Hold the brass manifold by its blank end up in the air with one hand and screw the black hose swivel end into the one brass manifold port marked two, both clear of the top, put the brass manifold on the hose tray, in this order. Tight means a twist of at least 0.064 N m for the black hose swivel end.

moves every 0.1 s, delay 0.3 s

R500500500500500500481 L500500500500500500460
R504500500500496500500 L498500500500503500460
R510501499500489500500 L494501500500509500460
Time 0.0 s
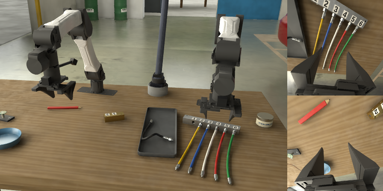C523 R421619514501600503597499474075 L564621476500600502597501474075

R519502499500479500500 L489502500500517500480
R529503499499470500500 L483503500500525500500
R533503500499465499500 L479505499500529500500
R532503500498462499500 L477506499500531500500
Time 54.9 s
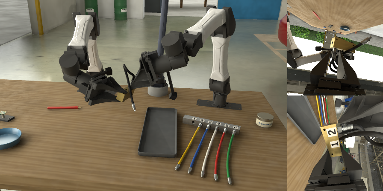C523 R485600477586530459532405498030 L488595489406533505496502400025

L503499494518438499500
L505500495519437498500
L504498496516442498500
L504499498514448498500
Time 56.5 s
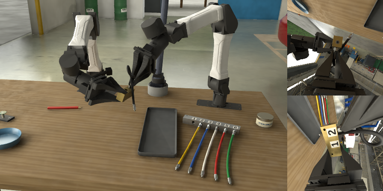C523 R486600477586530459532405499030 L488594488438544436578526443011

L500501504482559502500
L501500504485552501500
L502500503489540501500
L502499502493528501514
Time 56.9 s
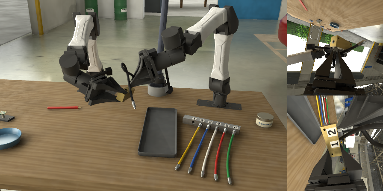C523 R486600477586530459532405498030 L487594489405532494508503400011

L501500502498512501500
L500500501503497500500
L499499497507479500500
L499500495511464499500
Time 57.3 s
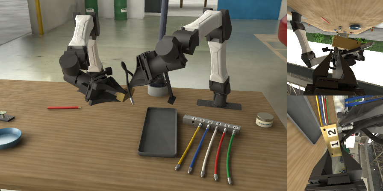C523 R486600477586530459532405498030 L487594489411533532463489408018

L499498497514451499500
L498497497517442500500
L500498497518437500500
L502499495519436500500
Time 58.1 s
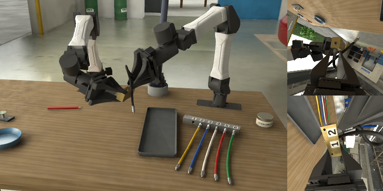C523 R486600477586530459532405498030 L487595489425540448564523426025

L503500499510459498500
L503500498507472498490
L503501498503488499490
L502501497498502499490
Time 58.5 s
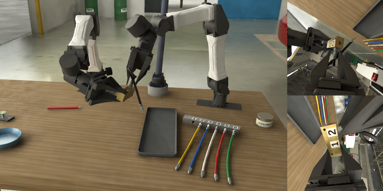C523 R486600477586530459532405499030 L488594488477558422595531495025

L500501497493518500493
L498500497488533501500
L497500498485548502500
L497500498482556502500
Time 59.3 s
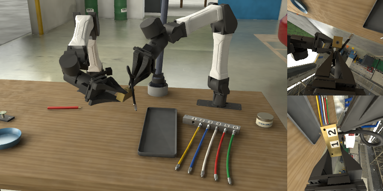C523 R486600477586530459532405499030 L488594488439545434579526445011

L499500503482557502500
L500500502484552502500
L501500501489540502500
L501499501493528502500
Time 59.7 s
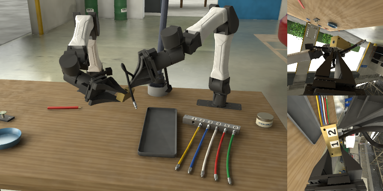C523 R486600477586530459532405499030 L487594488406533489514505401011

L501499501497515501500
hold
hold
hold
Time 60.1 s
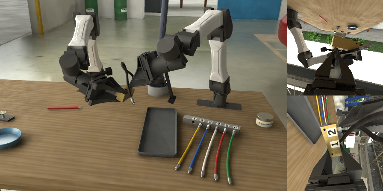C523 R486600477586530459532405498030 L487594489410533529466490406011

L500499500502497500514
L500499500504491500500
L501499498507478500500
L501499498510465499500
L499498499514452499500
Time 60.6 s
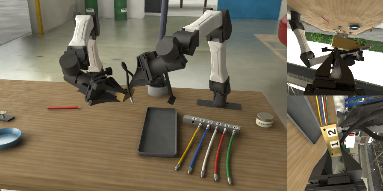C523 R486600477586530459532405498030 L487594489411533531464490407013

L499498498517444500500
L500499496518440500500
L502500495519438499500
L502500496519438499500
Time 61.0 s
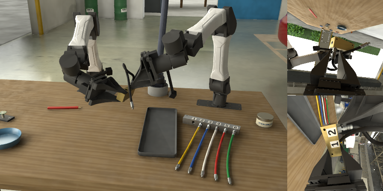C523 R486600477586530459532405498030 L487594489406533497505504400025

L504500497518438499500
L504498497516442499500
L504499498514448498500
L504500499511460498500
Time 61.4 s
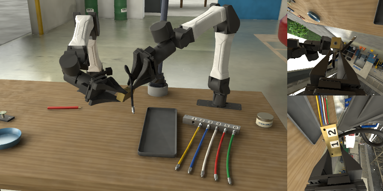C523 R486600477586530459532405498030 L487595488433544440573525436025

L504501498507472498490
L503502499502490498490
L502502498498505499490
L501501497493519499494
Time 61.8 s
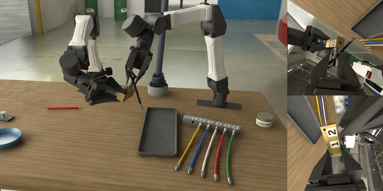C523 R486600477586530459532405498030 L488594488482559421595531502025

L499501498490531500500
L499499497486541501500
L498498498484547503496
L498498499483552503500
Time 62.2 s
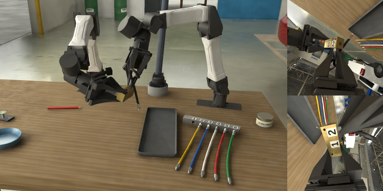C523 R486600477586530459532405498030 L488595488482559421595530500015

L498498499483552502500
L498498500484548502500
L498497501485541502500
L499497501488531502500
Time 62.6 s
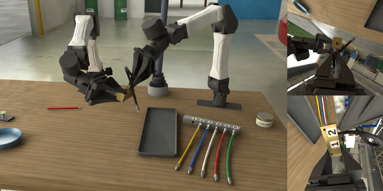C523 R486600477586530459532405498030 L488595488438544436578526443011

L499498500491522502500
L499497500494513501500
L498497500
hold
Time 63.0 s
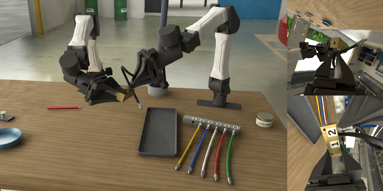C523 R486600477586530459532405499030 L488595488411535470537515408012

L499497498
L499497499497503501524
hold
hold
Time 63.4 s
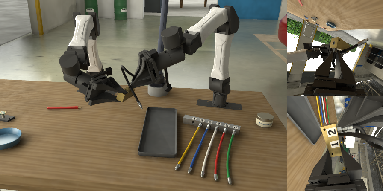C523 R486600477586530459532405499030 L488595489409534478528513405012

hold
L501498498
L511496500
L525494503498499500500
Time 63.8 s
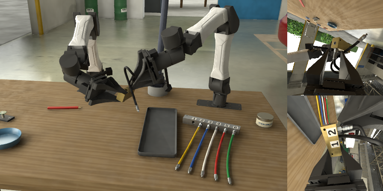C523 R486600477586530459532405499030 L488595489408533479526512404036

L543494502500495498500
L557496498502490496500
L563502489505482492500
R509473509496493494500 L564508482509474488500
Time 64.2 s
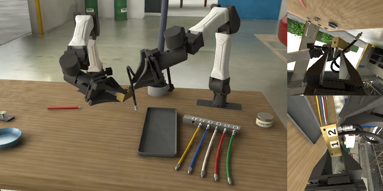C523 R486600477586530459532405499030 L491594490408533480525511404036

R513476506500496495500 L568512481511469485500
R517479502506499496500 L571511485511468485500
R521482495514504497500 L573507490510468485500
R525484490520509499500 L571504496509469486500
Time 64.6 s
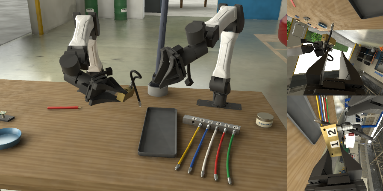C523 R486600477586530459532405498030 L514594486418543462547513413036

R528486489524511500500 L571503505509470486500
R531487492524512501500 L567504511509471486500
R532489496524512502500 L558503514507476488500
R532490499523513503500 L543501512505482491500
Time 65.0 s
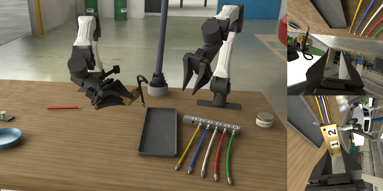C523 R492604475581542460535410475030 L540598482449564442580511441036

R531490502522514504500 L525499507503489495500
R529490504520515506500
R527492507518515508500
R525493510516515509500
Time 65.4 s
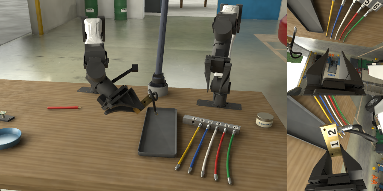C523 R500612474567567466536432436030 L562600486479576438595501470036

R521494513515516511500 L502498500
R517495515513516513500
R514498515511515514500
R513502514509513513500
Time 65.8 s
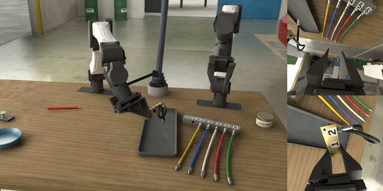C523 R507620478544587479530463412030 L564600487483577438596500474036

R512504508506508508500
R512503501503504501500
R512496497500501496500
R512488495498500494500
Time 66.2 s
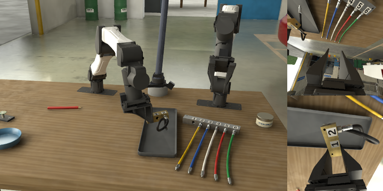C523 R508629487514599494518491402030 L564600487483577438597500474036

R512482495
hold
hold
R512481500
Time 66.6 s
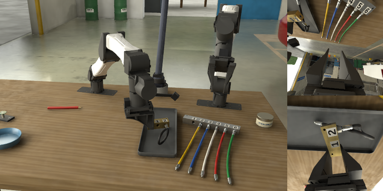C523 R508635489506600501516500401030 L564600487483577438597500474036

R513483505497499494500
R514485513497497494500
R517484519497496494500
R517483524497496494500
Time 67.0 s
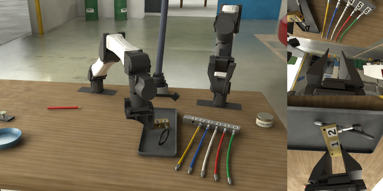C523 R509635488506600500515499401030 L564600487483577438597500474036

R517483524497496494500
R516485524497496494500
R514487523498496494500
R512491515
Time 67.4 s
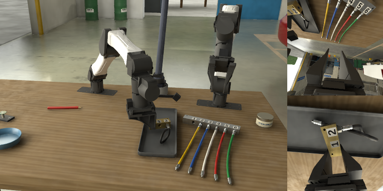C523 R511638496506600502519500402030 L564600487483577438597500474036

R509494506
R507497500499499496500
R506499502500499497500
R502502502500500499500
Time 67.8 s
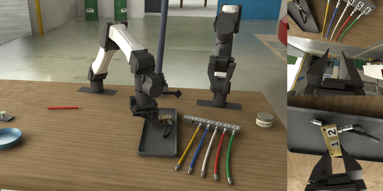C523 R513640504506600502523500403030 L564600487483577438597500474036

R501506504501499500500
R497507503502500501500
R497509504
R498510505502499502500
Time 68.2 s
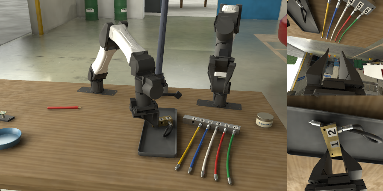C523 R513642504507600501523500403030 L564600487483577438597500474036

hold
hold
R500500500500500500500
hold
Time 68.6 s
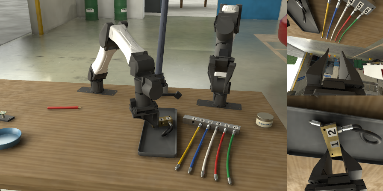C523 R513642504507600501524500403030 L564600487483577438597500474036

hold
hold
R500500500500500500500
hold
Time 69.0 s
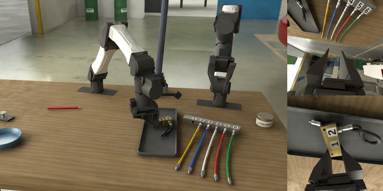C523 R513642504508600501523499403030 L564600487483577438597500474036

hold
hold
R500500500500500500520
hold
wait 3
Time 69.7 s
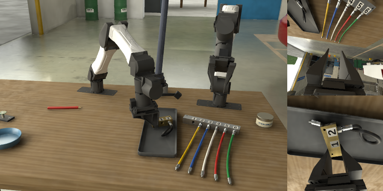C523 R513642504507600501523500403037 L564600487483577438597500474036

hold
R500499501
R499496503501500502500
R497490504
R498476502
R498464502499500499500
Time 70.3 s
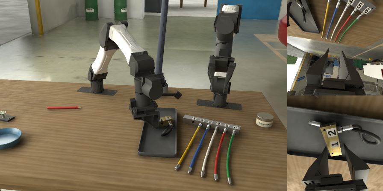C523 R513642504507600501523500403050 L564600487483577438597500474036

R496456506498499498500
R492454511497499498500
R488456517497500498500
R485461519497500498500
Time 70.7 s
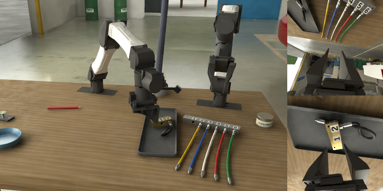C523 R512633505506600503523501403050 L564600487483577438597500474036

R485469519
R489479514499500499500
R494488509
hold
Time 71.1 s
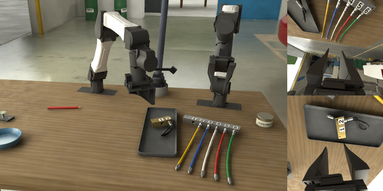C523 R507618511508600499524497403050 L564600487483577438597500474036

R498497502 L501498500
hold
hold
hold
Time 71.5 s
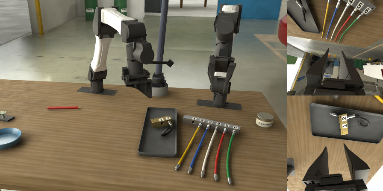C523 R505614514509600498524496403050 L564600487483577438597500474036

hold
hold
hold
hold
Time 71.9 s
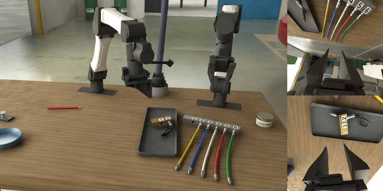C523 R505614514508600498524496403050 L564600487483577438597500474036

hold
hold
hold
hold
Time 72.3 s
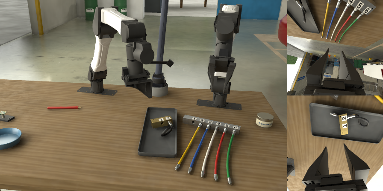C523 R505614514508600498524496403050 L564600487483577438597500474036

done
